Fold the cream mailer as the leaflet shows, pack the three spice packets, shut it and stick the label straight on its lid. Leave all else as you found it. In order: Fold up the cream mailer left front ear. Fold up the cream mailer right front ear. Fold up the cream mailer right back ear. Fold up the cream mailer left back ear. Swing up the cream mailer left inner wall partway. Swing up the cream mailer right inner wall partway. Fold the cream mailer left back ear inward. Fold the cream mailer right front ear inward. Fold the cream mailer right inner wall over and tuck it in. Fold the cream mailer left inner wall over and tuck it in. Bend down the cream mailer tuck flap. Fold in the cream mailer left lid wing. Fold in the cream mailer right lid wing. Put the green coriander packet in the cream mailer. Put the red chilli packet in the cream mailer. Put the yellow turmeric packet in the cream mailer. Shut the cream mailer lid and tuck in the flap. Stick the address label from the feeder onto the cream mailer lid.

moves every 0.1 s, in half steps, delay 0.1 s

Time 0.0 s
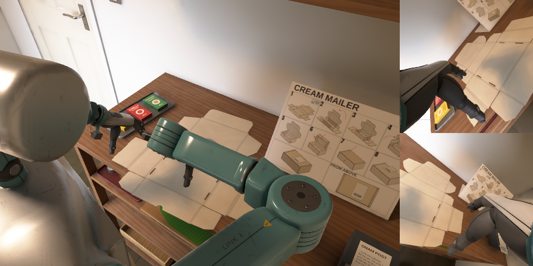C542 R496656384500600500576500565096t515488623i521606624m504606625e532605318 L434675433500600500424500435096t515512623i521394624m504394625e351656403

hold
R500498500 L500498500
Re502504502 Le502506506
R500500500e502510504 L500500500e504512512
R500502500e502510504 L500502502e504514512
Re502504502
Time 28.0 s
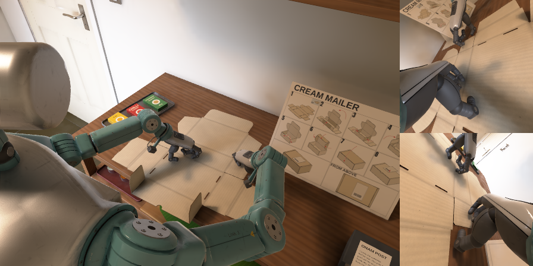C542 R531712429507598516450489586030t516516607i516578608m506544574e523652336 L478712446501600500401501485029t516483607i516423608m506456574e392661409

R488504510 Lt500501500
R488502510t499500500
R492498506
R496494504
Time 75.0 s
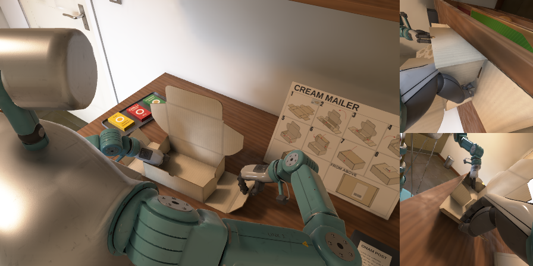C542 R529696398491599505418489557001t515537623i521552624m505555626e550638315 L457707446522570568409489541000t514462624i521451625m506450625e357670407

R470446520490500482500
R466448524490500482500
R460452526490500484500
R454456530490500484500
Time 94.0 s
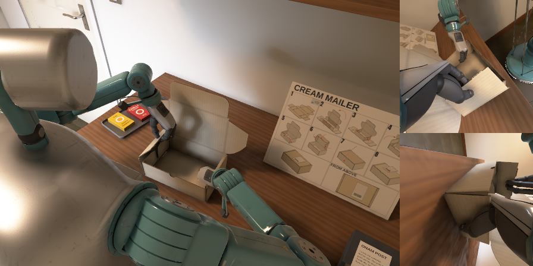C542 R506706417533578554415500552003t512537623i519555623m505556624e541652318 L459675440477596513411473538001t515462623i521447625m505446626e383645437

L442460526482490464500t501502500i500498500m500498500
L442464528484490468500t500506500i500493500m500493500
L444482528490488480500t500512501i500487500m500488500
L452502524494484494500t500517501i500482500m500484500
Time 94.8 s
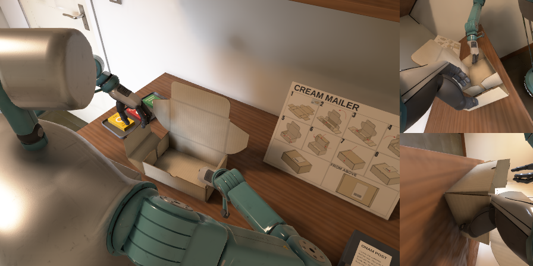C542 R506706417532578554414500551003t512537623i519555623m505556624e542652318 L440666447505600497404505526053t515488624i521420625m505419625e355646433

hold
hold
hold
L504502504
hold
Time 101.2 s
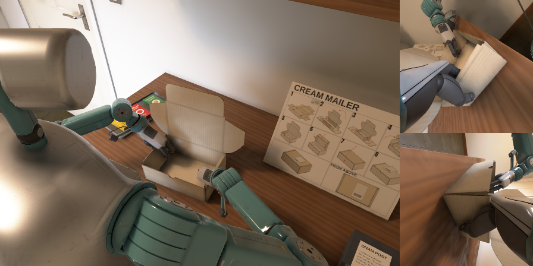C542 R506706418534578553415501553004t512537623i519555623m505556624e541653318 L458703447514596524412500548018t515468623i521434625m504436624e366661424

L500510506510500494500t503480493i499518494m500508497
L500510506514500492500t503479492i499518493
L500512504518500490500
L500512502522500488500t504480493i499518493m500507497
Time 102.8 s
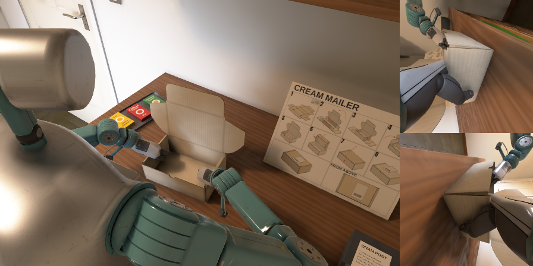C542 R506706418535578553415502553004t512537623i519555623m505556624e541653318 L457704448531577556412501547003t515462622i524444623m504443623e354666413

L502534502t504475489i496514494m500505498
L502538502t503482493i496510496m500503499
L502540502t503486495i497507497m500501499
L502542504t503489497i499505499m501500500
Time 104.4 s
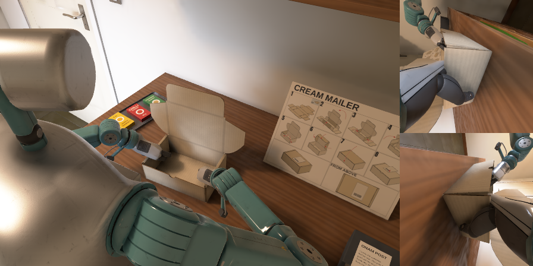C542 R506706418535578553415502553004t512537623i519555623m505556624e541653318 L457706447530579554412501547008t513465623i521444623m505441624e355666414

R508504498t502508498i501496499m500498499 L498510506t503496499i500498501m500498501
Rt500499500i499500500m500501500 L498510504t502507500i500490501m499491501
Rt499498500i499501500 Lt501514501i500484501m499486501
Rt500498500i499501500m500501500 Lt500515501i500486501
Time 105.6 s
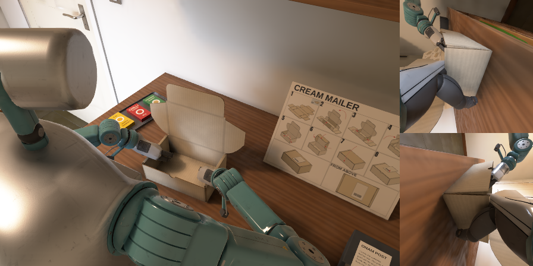C542 R506706418534577554415501552037t514521624i521573625m504573625e541652318 L457706447530578555412500548038t515479624i521427625m504427625e355666413

R506490498 L498492504
R506468500 L498472504504502498500
R502442500 L500444504
R498422502500498502500i500499500m500499500 L498424500500500498500t500503500i500497500m500497500
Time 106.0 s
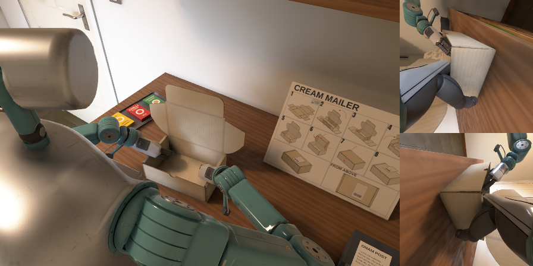C542 R507701417533577555414501552037t515521624i521573625m504573625e543651317 L457702448530577556412500548038t515479624i521427625m504427625e354665414

R494418510492500506500 L494412498490492498500
R488424518484502510500 L492412496480484496500
R468448514476514516500 L490428500468476490500
R454474506470526520500 L490446504460472486500
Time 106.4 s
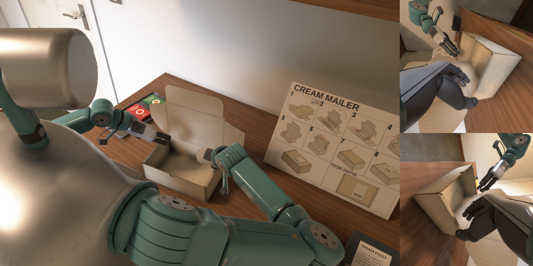C542 R504685419530584545416500555036t515521624i521572625m504572625e546644324 L456682447528583549408509538043t515482624i521424625m504424625e354661419

R446488502468534520500 L488456506456470486500
R448492502466536520500 L490460506456470486500e504506494
R448494500466536520500 L490462506456470486500
R448494500466536520500 L488464506456470484500
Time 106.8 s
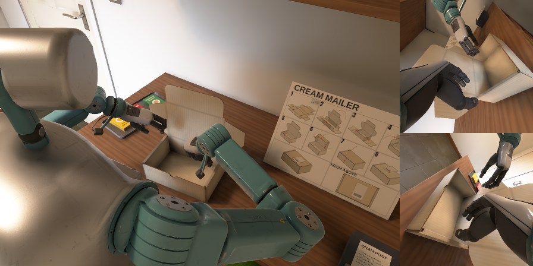C542 R492683418524596516432505574036t515521624i521572625m504572625e540647337 L453674447529592526404527511043t515482624i521424625m504424625e354662418

R448498502466536520500 L488462506456470484500
R448506502468534520500 L488464506456470486500
R456534508474528516500 L490464508456470486500
R466564516480520512500e464522524 L490464508456470486500
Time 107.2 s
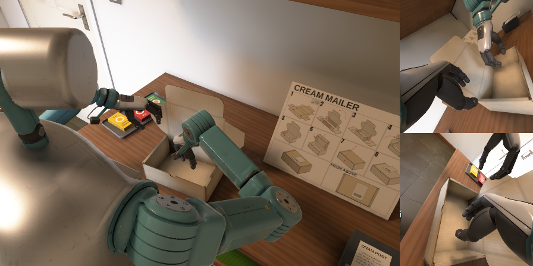C542 R481685418511599490450515586036t515521624i521572625m504572625e532650348 L451666448536593503409536480043t515482624i521424625m504424625e354663417

R478586520490510506500 L490462508456470484500
R488590520 L492460512456470484500
R496576512 L498456516456470486500
R500558504 L500454518456470486500
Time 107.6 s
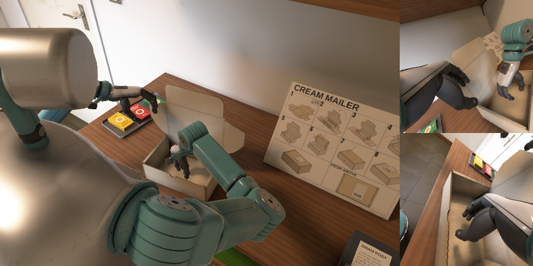C542 R478703422508598484454518587036t515521624i521572625m504572625e526655349 L450657449547586483420533450043t515482624i521424625m504424625e356664416

R500544500 L504452520456468486500
R500536500 L504452522456468486500e532506506
R502528498 L506452524456470484500
Ri501505502m499504501 L508454524456470484500
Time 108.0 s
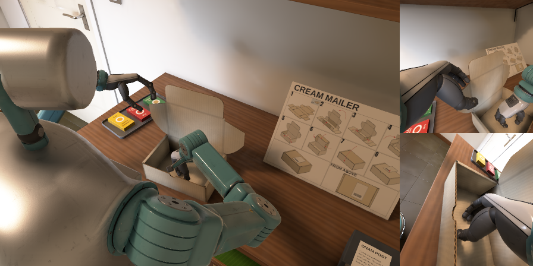C542 R477707423507599487454515587032t515521624i521567623m505568624e524657348 L451646453562572469438521424043t515482624i521424625m504424625e362665418

Ri501507503 L522458524458470486500
Ri501509503m499506502 L540466518462474488500t500499500i500502500m500502500
Ri501510503m500507502 L564494506476484492500t500496500m500501500
Ri501511503m500507503 L580520492t500498500m500502500
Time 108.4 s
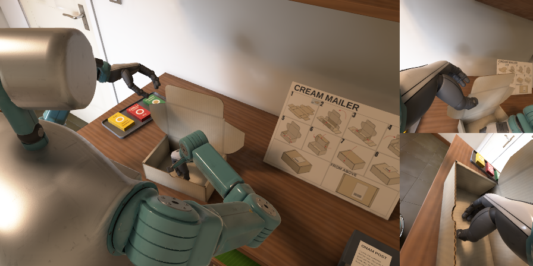C542 R478707423507599487454514587032t515521624i521566624m504570624e524657348 L459639456573558464453504412041t515481624i521425625m504425625e372665420

Ri501512503 L564528488t500493500i500506500m500507500
Ri500514503m500507503 L536522490500498500500t500496500i500499500m500505500
Ri500514502 L514512496m500505500
Ri500515502m500507502 Lt500497500m500505500
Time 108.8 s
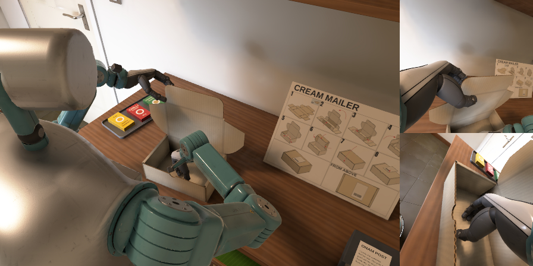C542 R478707423507599487454514587033t515521624i521567625m504571625e525657347 L469643453574557464454503411033t515476624i521426625m504431625e378667418

Ri500516502m500508502 Lm500505500
Ri500517502 Lt500497500m500505500
Ri500518502 Lt500497500m500505500
Ri500518502m500508503 Lt500497500m500505500
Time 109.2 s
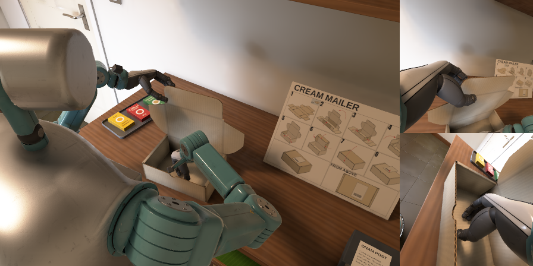C542 R478707423507599487454514587034t515521624i521568625m504572625e525657347 L469643453574557464454504411027t515473624i521424625m504437625e378667418

Ri500519502 Lt500497500m500505500
Ri500520502 Lt500497500m500506500
Ri500521501 Lt500497500m500506500
Lt500497500m500506499
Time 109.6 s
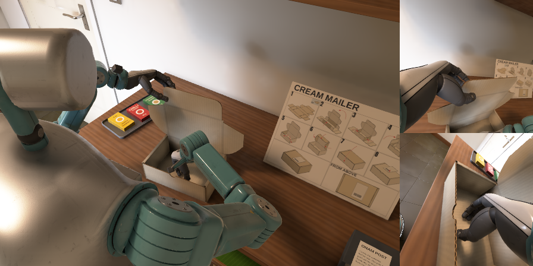C542 R478707423507599487453514587034t515521624i521569625m504572625e525657347 L469643453574557464454504411021t516470624i521424625m504442626e377667418

Ri500522501 Lt499497500m500506499
Rm500508503 Lt499497500m500501499
Ri500521501 Lt500497500m501499500
Ri500520501 Lt500497500
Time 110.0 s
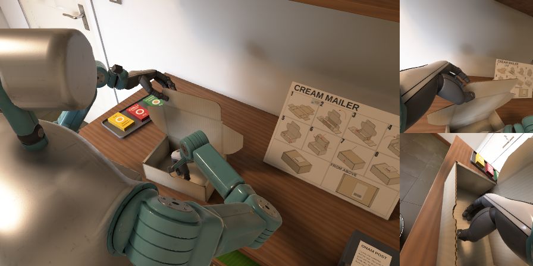C542 R478707423507599488453514587036t515521624i521572625m504572625e525657347 L469643453574557464454504411016t515466624i521424625m504447625e377667418

Lt500497500m500499500
Lt500497500
Ri500515501 Lt500497500
Rm500507501 Lt500497500
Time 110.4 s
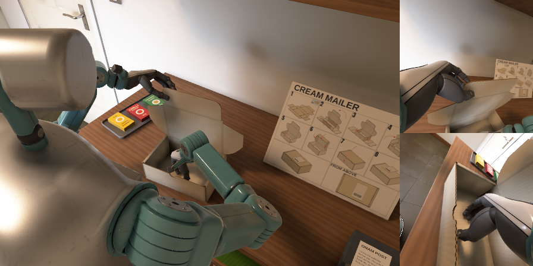C542 R477706423506599488453513587039t515521624i521576626m504573626e525657347 L469643453574557464454504411012t515462624i521424625m504445625e377667418

Ri500514501 Lt500497500
Ri500513501m500506501 Lt500496500
Lt501493498i500505500m500503499
Ri500512501m499504501 Lt502481491i500514497m501508496
Rt500501500m499503501 Lt504471484i500521495m501513494
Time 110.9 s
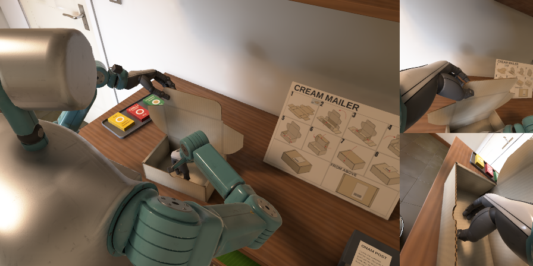C542 R477706423506599488453513587039t515521624i521575626m504575626e525657347 L469643453574557464454504411008t516458624i521427625m504444625e377667418

Ri500511501 Lt504472484i500517495m501514493
Ri500511501m500502501 Lt503475486i499511496m501518491
Ri500510501 Lt503474486i499508497m501519490
hold
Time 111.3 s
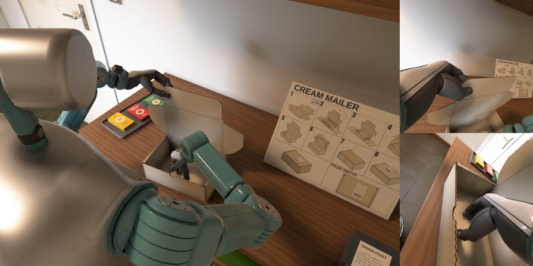C542 R477706423506599488453513587038t515521624i521575626m504574626e525657347 L469643453574558465454504411000t516454622i520441622m504443626e377667418

Ri500509501m500502500 Lm501519491
Rm500502500
Ri500509501m500501500
hold
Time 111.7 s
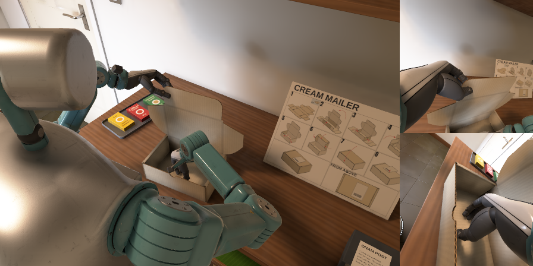C542 R477707423506599488453513587038t515522624i521574626m504575626e525657347 L469643453574557465454504411000t515454622i520441622m500444626e378667418

Ri500508501
Rm500500501 L496504500508500496500
Ri500508501m500499500 L492506492522500488500m505519490
Ri500507501 L490508486530500484500
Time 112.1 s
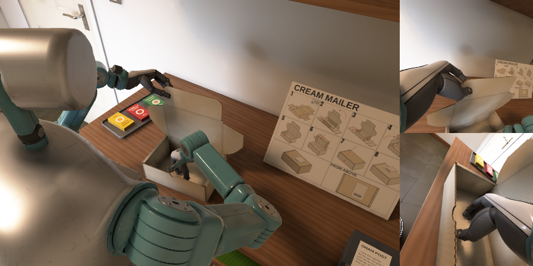C542 R477707423506599488453513587037t515522624i521574625m504574626e525657347 L469643453575557467454510412000t515454622i520441622m500445626e375669415

L490508484532500484500
Rm500499500 L490510484534500484500t502474486
L490512484534498482500
Rm500499500 L492514486532498482500
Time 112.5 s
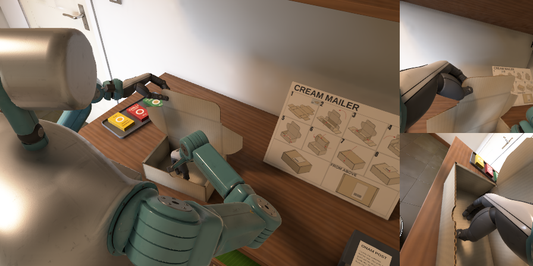C542 R477707423506599488453513587037t515521624i521573625m504573625e525657347 L467644450581554479456533416000t517454622i520440622m504445626e370673408

L494518488532500484500t500476487i500511496
Ri500506502 L494520488532500484500
L494524488532500484500
L496528490532500484500
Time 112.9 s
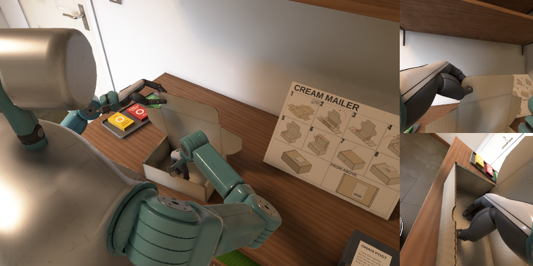C542 R477707423506599488453513587036t515521624i521573626m504573625e524657347 L465645447589545494464561430000t518452622i520438623m504446626e360675398

Ri500506501 L498532494532500484500t498478488i500514495
L500534496532500486500
L502538498532500486500t496481490i500516494
Ri500505501 L502542500532500486500
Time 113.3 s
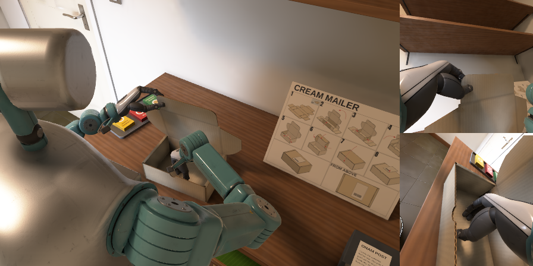C542 R477707423506599488453513588036t515521624i521573626m504573625e524657347 L464647445594533504474581448000t520450621i520436624m504446626e348668405

L502546502530500488500t500477486i500515495m500514493
L502548504530500488500
L504548506532500488500
Ri500504501 L506546508532500488500t496483489
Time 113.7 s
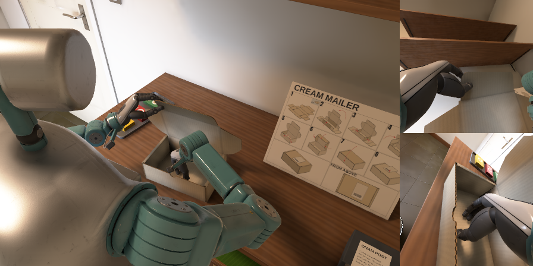C542 R477707423506599489453513588036t515521624i521573626m504573625e524657347 L463651444598518510486594469000t524444618i520432624m500445626e346660415

L506546510532500488500
Ri501504501 L506548512530498488500
Ri501503501 L508548514530498488500t495486491
L508544512520500494500
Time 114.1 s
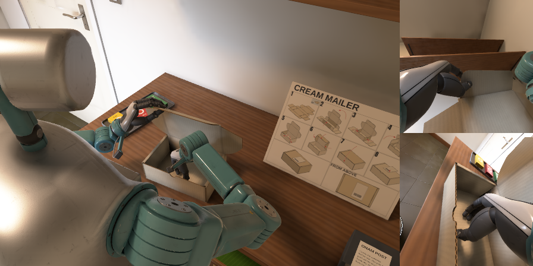C542 R477707423506599489453513588037t515521624i521574626m504573625e524657347 L464654444599502514499600494000t524441617i521431625m499441628e353662417

hold
Ri500503500
L504524506496500506500
hold
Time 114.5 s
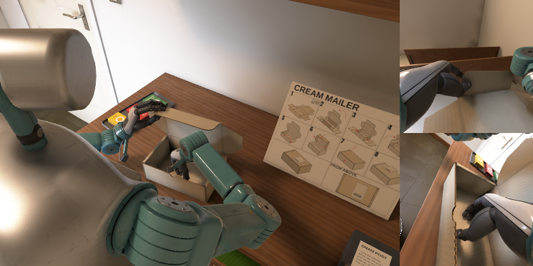C542 R477707423506599488454513588036t515521624i521573625m504573625e524657347 L464656445599497513503600502000t523442617i521431625m498438629e355662418

hold
Ri500502501 L504514506480500514500t497491495i500513497m505515494e482492500
L502506504466500520500t499498499i500503499m502503499e466488496
L498502500466500520500t500501500i500499500m500500499
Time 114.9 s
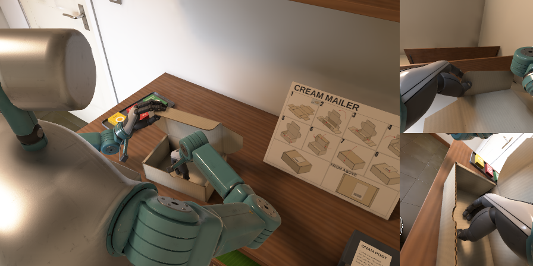C542 R477707423506599488453513588036t515521624i521573625m504572625e524657347 L464655445599501514499600496000t523442618i521431625m499438629e351661418

Ri500502502 L494500500472500518500t500501500i500499500m499500500
L494494502474502514500t500502500i500499500m499501499
L486488502474502514500t500503500m500500499
L456476500472500514500t498514503i500495500m501494498
